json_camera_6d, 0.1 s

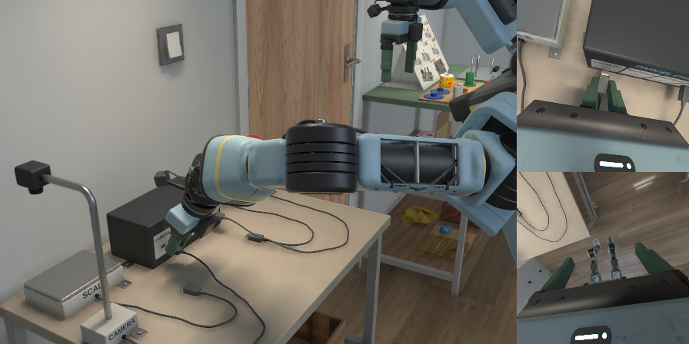R 326 -234 1345, 2 93 38, 63 -30 72, 110. L -167 149 1167, -41 70 58, 53 -34 78, 18. Base. Camera 628, -2 -93 -38
{"right": {"position": [0.326, -0.234, 1.345], "rotation": [-0.780, -0.224, 0.584, 0.626, -0.305, 0.718], "gripper": 0.110}, "left": {"position": [-0.167, 0.149, 1.167], "rotation": [-0.740, -0.631, 0.231, 0.530, -0.338, 0.778], "gripper": 0.018}, "base": [0.000, 0.000, 0.000]}

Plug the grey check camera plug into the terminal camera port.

{"right": {"position": [0.326, -0.234, 1.345], "rotation": [-0.780, -0.224, 0.584, 0.626, -0.305, 0.718], "gripper": 0.110}, "left": {"position": [-0.172, 0.148, 1.171], "rotation": [-0.740, -0.632, 0.231, 0.531, -0.338, 0.777], "gripper": 0.000}, "base": [0.000, 0.000, 0.000]}
